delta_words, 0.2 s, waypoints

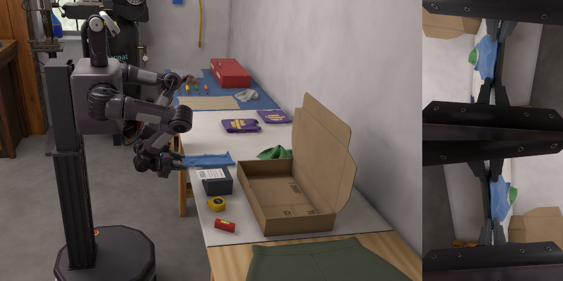R -93 899 1566, 90 26 34, 26 -96 5, 4. L -108 898 1654, 97 25 -1, -25 97 -4, 8. Base. Camera 902, 2 43 90, 100 -4 0

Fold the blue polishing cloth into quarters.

R right 2 up 9 away 1 tipleft 3 open 2 L right 1 up 9 away 2 tipnear 1 tipleft 3 close 3 B500500500
